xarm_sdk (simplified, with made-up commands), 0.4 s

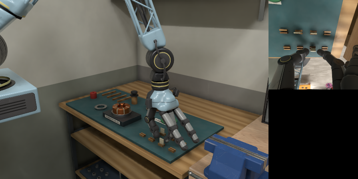R 536 -271 57, 0 -6 -100, 5 -100 6, 26, tips 0 -26 176, 30 124 157, 0 23 178, -30 123 159. Camera -25 -826 497, 59 74 -32, 78 -63 -3
arm.set_servo_cartesian([535.9, -270.5, 57.4, 176.7, 0.4, 2.9])
arm.set_gripper_position(144)
arm.move_thumb(0.0, -26.0, 176.3)
arm.move_index(30.3, 124.3, 157.0)
arm.move_middle(0.0, 23.0, 178.5)
arm.move_ring(-30.3, 122.6, 158.9)

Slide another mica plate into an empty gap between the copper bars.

arm.set_servo_cartesian([536.3, -271.2, 49.7, 176.7, 0.4, 3.4])
arm.set_gripper_position(146)
arm.move_thumb(0.0, -25.8, 176.3)
arm.move_index(30.3, 124.3, 157.3)
arm.move_middle(0.0, 23.0, 178.6)
arm.move_ring(-30.3, 125.2, 156.5)
